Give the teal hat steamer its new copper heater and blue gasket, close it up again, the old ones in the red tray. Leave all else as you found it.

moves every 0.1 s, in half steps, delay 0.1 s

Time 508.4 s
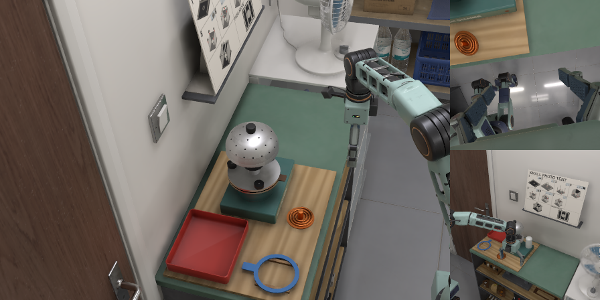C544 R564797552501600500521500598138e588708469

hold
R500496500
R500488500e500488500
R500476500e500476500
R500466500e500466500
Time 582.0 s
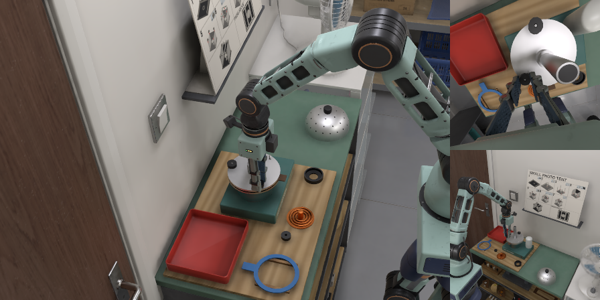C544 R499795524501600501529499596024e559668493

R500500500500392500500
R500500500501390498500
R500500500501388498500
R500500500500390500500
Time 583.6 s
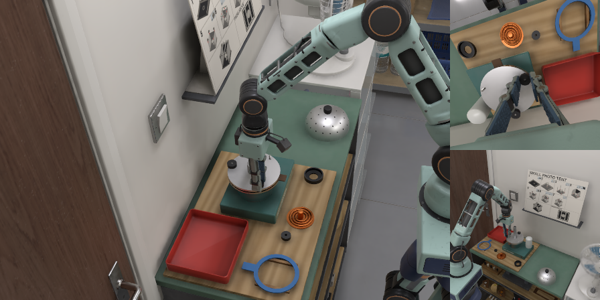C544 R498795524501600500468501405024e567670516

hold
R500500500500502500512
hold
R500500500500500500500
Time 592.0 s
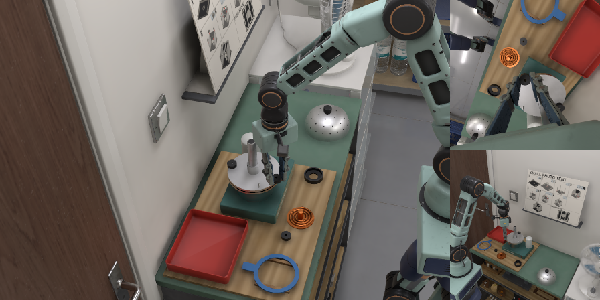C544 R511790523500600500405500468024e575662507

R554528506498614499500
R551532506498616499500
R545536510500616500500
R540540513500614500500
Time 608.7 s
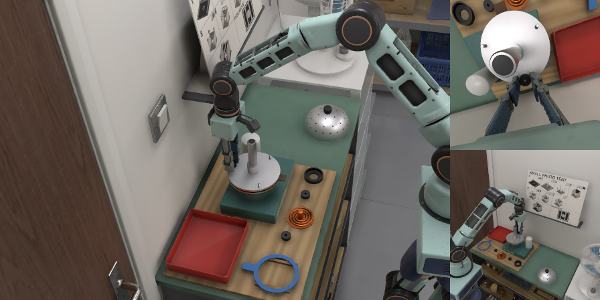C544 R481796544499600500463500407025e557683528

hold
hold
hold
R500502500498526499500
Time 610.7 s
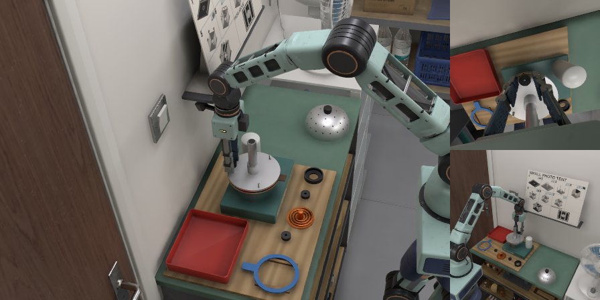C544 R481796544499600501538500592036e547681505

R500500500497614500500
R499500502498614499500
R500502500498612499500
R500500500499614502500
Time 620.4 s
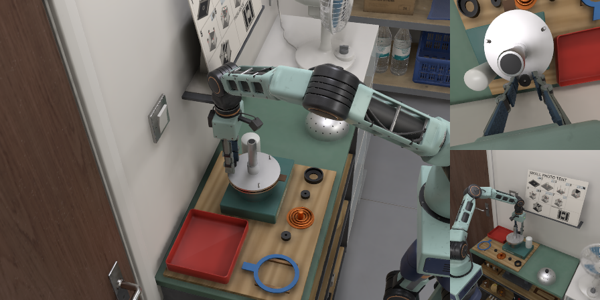C544 R481796544499600501475501403036e535692483

R502500501500548500464
R501500498500520500500
hold
hold
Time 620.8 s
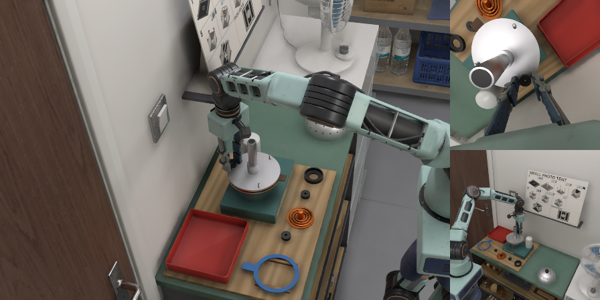C544 R481796544499600501431500428027e534694481

hold
hold
R500500500500474500500
R500500500501426498500e506490512
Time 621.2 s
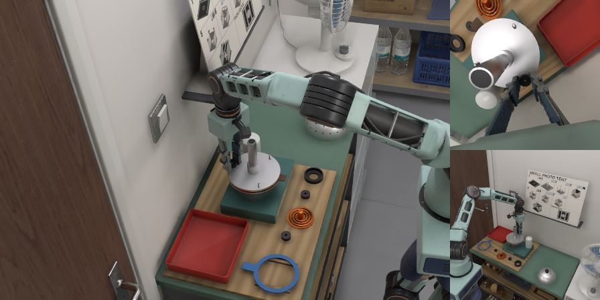C544 R481796544499600501431500428025e534694481

R500500500503392500500
R500500500503384500500
R500500500503384500500
R500500500503384500500
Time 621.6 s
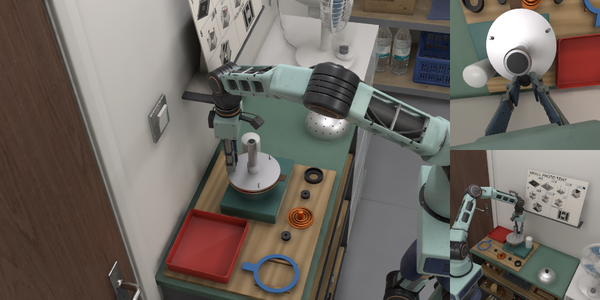C544 R481796545499600500494500400025e536690485

R500500500503382500500
R500500500503380500500
R500500500504382501500
R501500498504384501500
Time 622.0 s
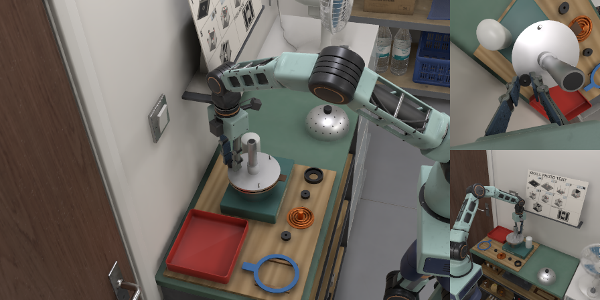C544 R481796545500600500574500433025e540686492

R501500498502384501500
R501500498502382501500
R501500498502384501500
R501500498500384500500e513492525
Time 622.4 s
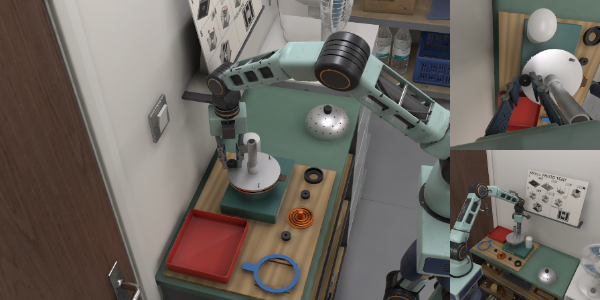C544 R481796545500600501599500516025e543683498

R501500498501384498500
R501500498503384500500
R501500498501382498500
R501500498502382497500
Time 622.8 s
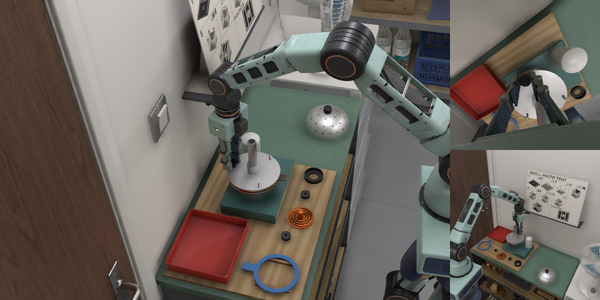C544 R481796544499600501550500586025e547681504

R503500500504384498500
R503500500503382500500
R503500500503382500500
R502500501504382498500
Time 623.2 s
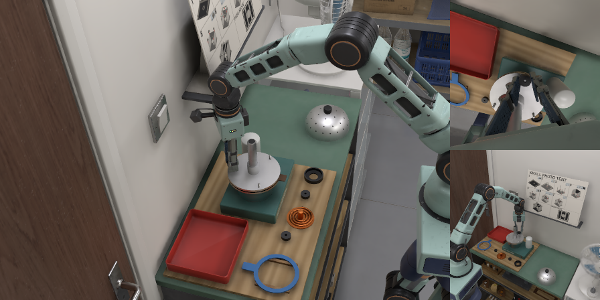C544 R481796544499600500464499593025e550680511

R502500501504382498500
R502500501503384500500
R502500501502382501500
R502500501502384501500
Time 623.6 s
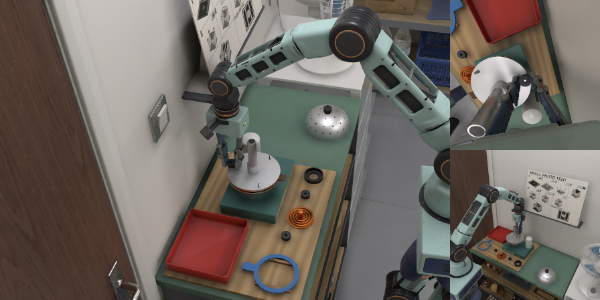C544 R481796544500600501405500530025e552681518

R502500501503384500500
R500500500503382500500
R500500500503382500500
R500500500501384498500
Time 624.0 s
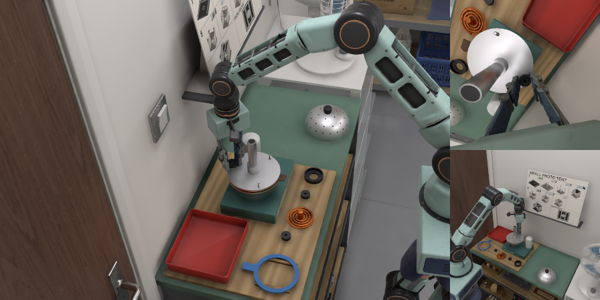C544 R481796544499600501417500445025e556682525

R500500500501410498500
R500500500501456498500
hold
hold
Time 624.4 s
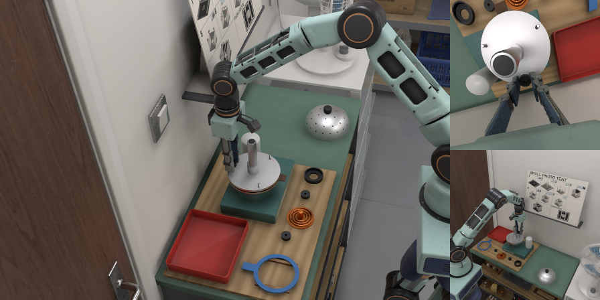C544 R481796544499600500464500407025e558684530

R500500500500500500510
hold
hold
hold
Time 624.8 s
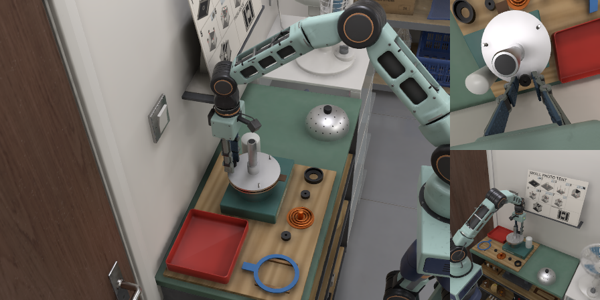C544 R481796544499600500466499406036e558684530

R500500500501508498500
R500500500500548500500
R500502500499590502500
R500502500499608502500
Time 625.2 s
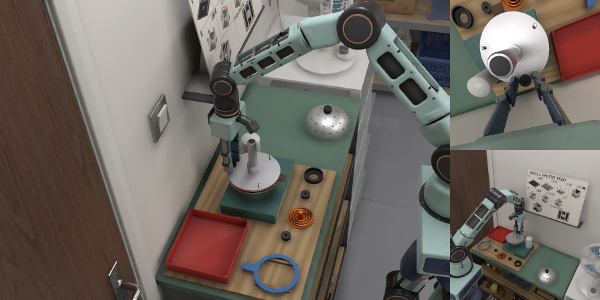C544 R481796544500600500460500409036e557683529

R500500500499612502500
R498498499499612502500e484490462
R500500500498612499500
R500500500497612500500
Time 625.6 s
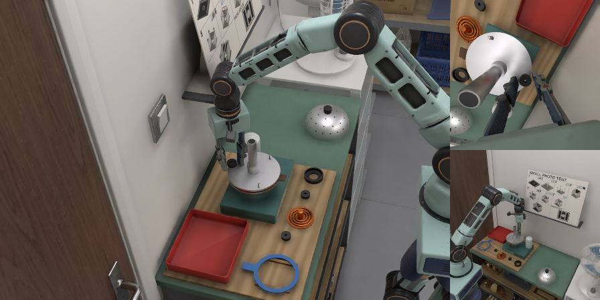C544 R481796544499600501403499477036e555681522

R500500500499610502500
R500500500499612502500
R498500499498612499500
R500500500498612499500
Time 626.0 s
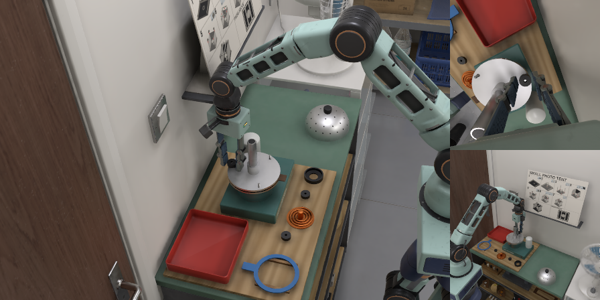C544 R481796544499600501418498558036e552680515

R500500500499612502500
R500500500499614502500
R500500500497612500500
R500500500497612500500
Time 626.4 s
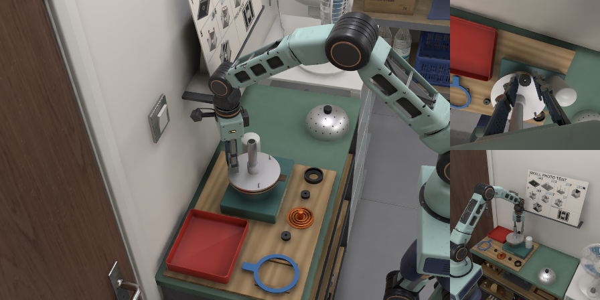C544 R481796544499600501490499600036e549680509

R502500501499610502500
R500500500499612502500
R500500500497612500500
R500500500497612500500e481512465
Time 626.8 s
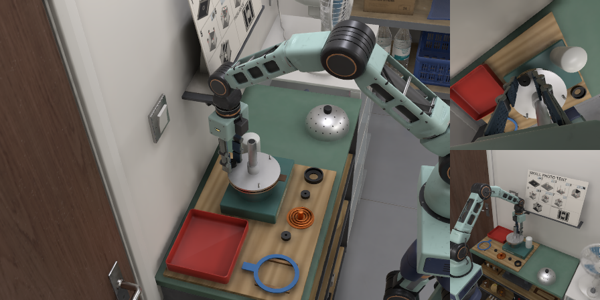C544 R481796544499600501568500573036e546681503

R500502500498612499500
R500500500498612499500
R500500500499610502500
R500500500499612502500
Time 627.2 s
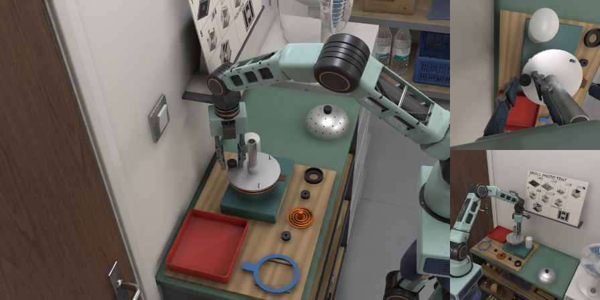C544 R481796544500600501600500497036e542684496

R500500500497608500500
R500498500497590500500
R500496500500562500464
R500496500500534500500
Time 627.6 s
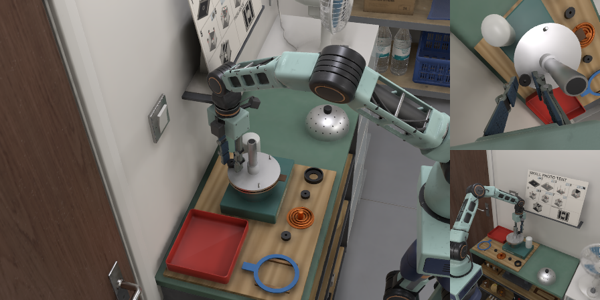C544 R481796545499600500569501428036e540686491

hold
hold
hold
hold
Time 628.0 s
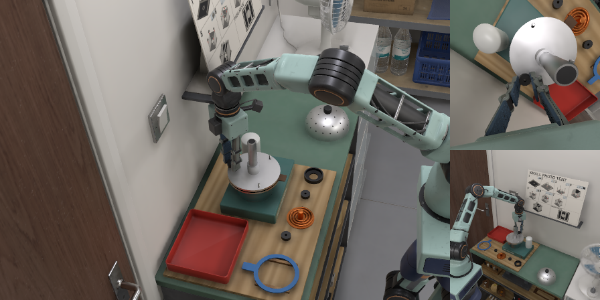C544 R481795544499600501557501418025e539686490

R500500500500492500500
R502502501501456498500
R502502501501418498500
R502502501503400500500
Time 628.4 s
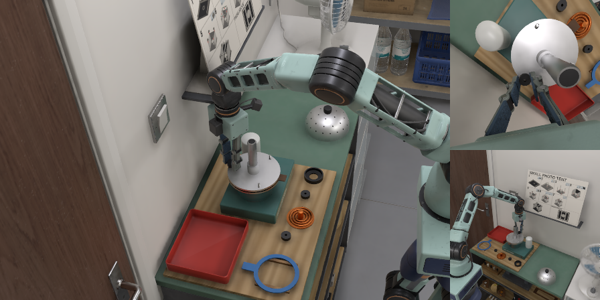C544 R481795544499600501568501427025e540686491

R502502501503398500500
R502500501503398500500
R500500500503398500500
R500500500501398498500
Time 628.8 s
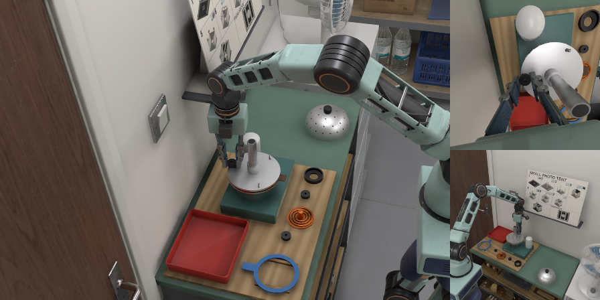C544 R481795544499600501600501494025e543683496

R500500500500396500500
R500500500500398500500
R500500500503404500500
R500498500503440500500
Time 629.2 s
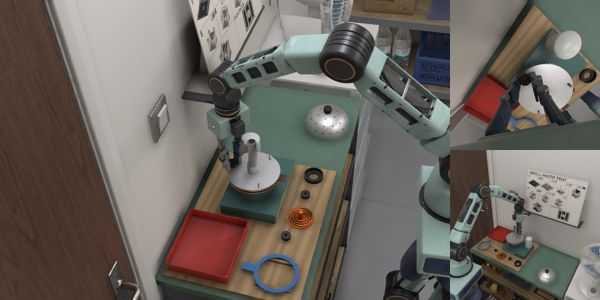C544 R481795544499600500575500566025e546681503

R500494500500480500500
hold
R500496500500500500500
R500500500
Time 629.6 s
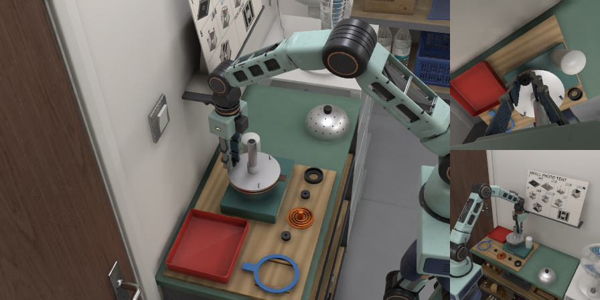C544 R481795544499600501555500584025e547680504

hold
R500500500
R500492500
R500486500
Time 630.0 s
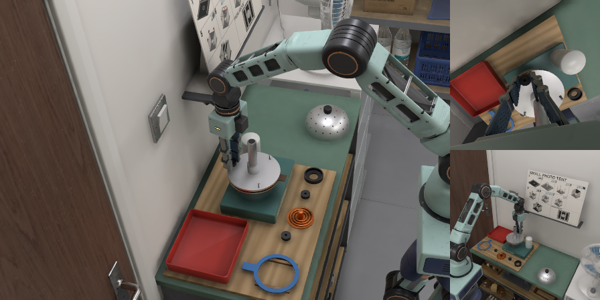C544 R481794544499600501555500584025e547680504

R500486500
R500490497
R496494479
R495498458e499494472
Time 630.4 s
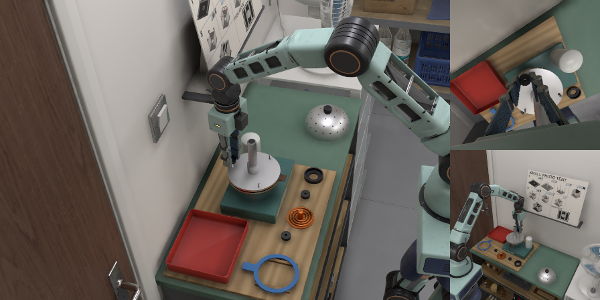C544 R481792544499600501555500584025e548679504

R497500442
R501500433
R522500426
R547502420498500499500
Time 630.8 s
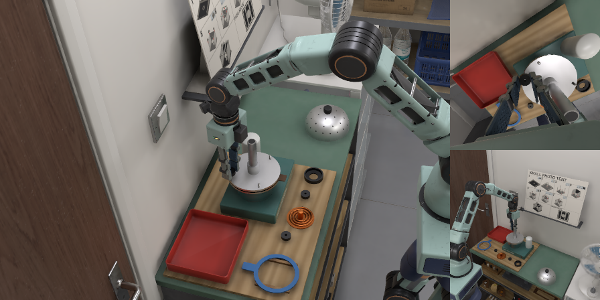C544 R481792531499600501555499584025e549677497

R564504426
R576508437
R581512447
R586518450498500496500
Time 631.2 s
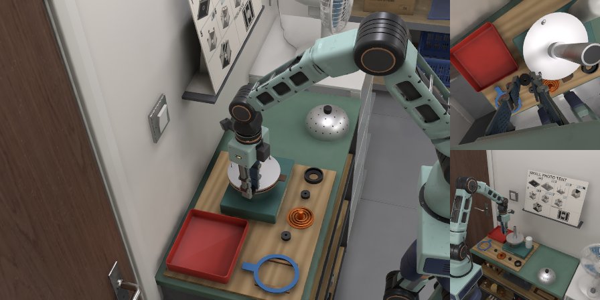C544 R495793515499600501555500584025e559668490

R587526456
R585532462
R582542465
R579552470
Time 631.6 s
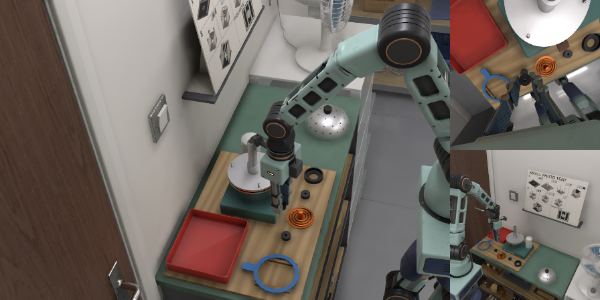C544 R514799506500600501555500584025e568662487

R567568476
R555576481
R536578490
R520572493
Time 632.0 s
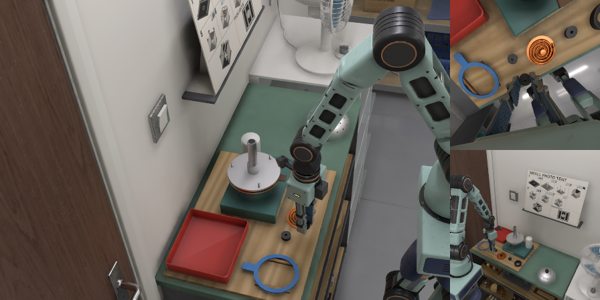C544 R528814501500600501554499584025e566664486

R507554498
R501536498
R500516500
R500504500500500500511
